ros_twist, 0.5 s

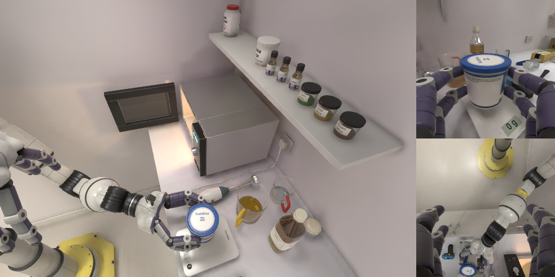R 450 -129 308, 0 0 -100, -7 100 0, 202, tips 29 -117 235, 29 116 235, -29 116 235, -29 -116 235. L 907 -212 87, 89 -44 -11, -45 -90 -1, 98, tips 29 62 234, 29 -62 235, -29 -58 234, -29 59 234. Camera 869 -503 842, 16 68 -71, 98 -22 1

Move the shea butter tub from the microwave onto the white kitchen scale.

right_twist: {linear: {x: 0.000, y: 0.000, z: 0.000}, angular: {x: 0.00, y: 0.00, z: 0.00}}
right_gripper: {position: 0.202}
right_thumb: {thumb_x: 0.000, thumb_y: 0.000, thumb_z: 0.000}
right_index: {index_x: 0.000, index_y: 0.000, index_z: 0.000}
right_middle: {middle_x: 0.000, middle_y: 0.000, middle_z: 0.000}
right_ring: {ring_x: 0.000, ring_y: 0.000, ring_z: 0.000}
left_twist: {linear: {x: 0.063, y: -0.048, z: -0.063}, angular: {x: 0.01, y: 0.00, z: -0.03}}
left_gripper: {position: 0.083}
left_thumb: {thumb_x: 0.000, thumb_y: 0.000, thumb_z: 0.000}
left_index: {index_x: 0.000, index_y: 0.000, index_z: 0.000}
left_middle: {middle_x: 0.000, middle_y: 0.000, middle_z: 0.000}
left_ring: {ring_x: 0.000, ring_y: 0.000, ring_z: 0.000}
